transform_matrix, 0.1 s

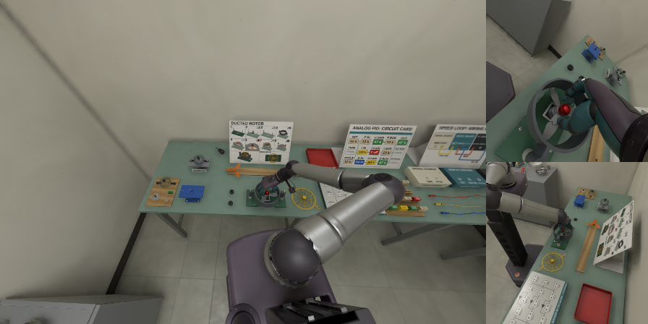R 425 -75 85, 0 -2 -100, 7 100 -2, 36, tips 15 21 124, 24 73 125, 6 72 126, -10 40 66, -21 39 58. Base. Head -10 52. Camera 16 138 938, 61 -11 -79, -17 -99 0
matrix: -0.998 0.068 -0.002 0.425 0.068 0.997 -0.021 -0.075 0.001 -0.021 -1.000 0.085; gripper: 0.036; thumb: 0.015 0.021 0.124; index: 0.024 0.073 0.125; middle: 0.006 0.072 0.126; ring: -0.010 0.040 0.066; little: -0.021 0.039 0.058
base: 0.000 0.000 0.000
head: -0.173 0.907

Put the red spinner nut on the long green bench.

matrix: -0.767 0.641 -0.007 0.424 0.641 0.767 0.000 -0.075 0.005 -0.004 -1.000 0.087; thumb: 0.015 0.020 0.124; middle: 0.006 0.073 0.126; ring: -0.010 0.041 0.065; little: -0.021 0.039 0.059
head: -0.171 0.905
